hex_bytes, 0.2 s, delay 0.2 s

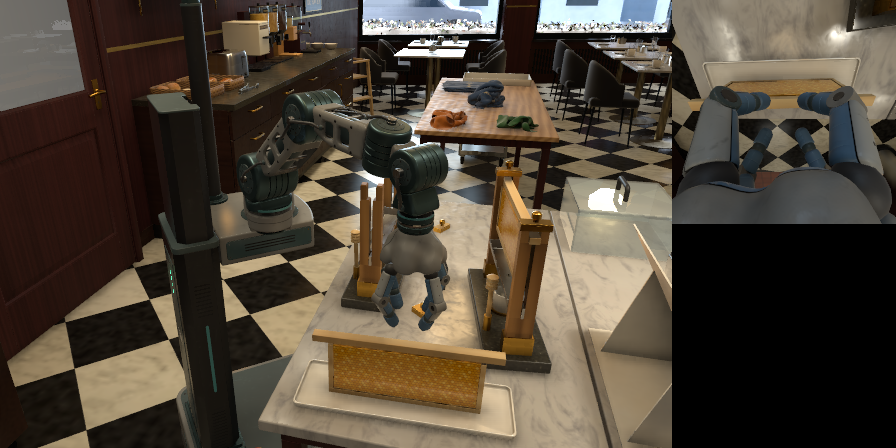R 126 518 782, 1 100 0, 51 0 -86, 55, tips 0 -37 157, 37 0 158, 0 37 158, -37 0 158. Base. Camera 712, 0 41 91, 100 1 0

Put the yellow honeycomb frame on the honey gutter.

7FA803812800800800A70800800800800800800800800800800800800800800800
